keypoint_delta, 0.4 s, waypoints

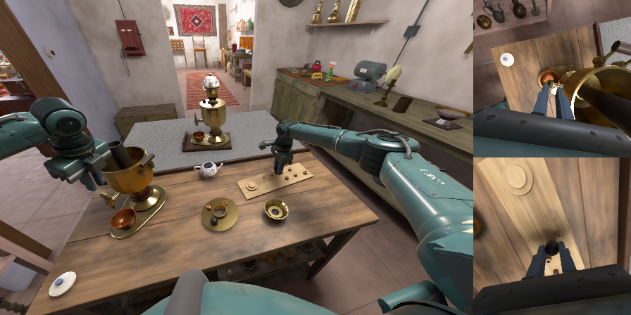R 188 489 532, 0 100 1, -21 -1 98, 25. L -396 329 303, -24 97 6, 21 0 98, 15. Base. Head -14 38. Camera 549, 0 62 79, 100 0 0

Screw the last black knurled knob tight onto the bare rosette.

R480480491503500526497500470 L501501500497499499498499499 B500500500
